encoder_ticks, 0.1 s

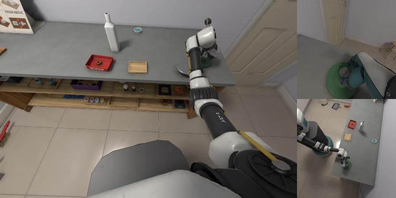R joints 57 22 57 -24 -84 99, 640 -551 60, 43 -12 -89, -27 -96 0, 22, tips 16 21 124, 15 72 125, 7 45 63, -10 43 56, -22 42 51. Torso joints 216. Base. Camera 141 -22 512, 48 -14 -87, -23 -97 3
2693,2297,2701,1780,1094,3175,22,16,21,124,15,72,125,7,45,63,-10,43,56,-22,42,51,216,0,0,2048

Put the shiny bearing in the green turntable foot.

2700,2299,2711,1780,1081,3166,37,16,10,124,15,83,125,7,44,69,-10,41,61,-21,39,54,216,0,0,2048
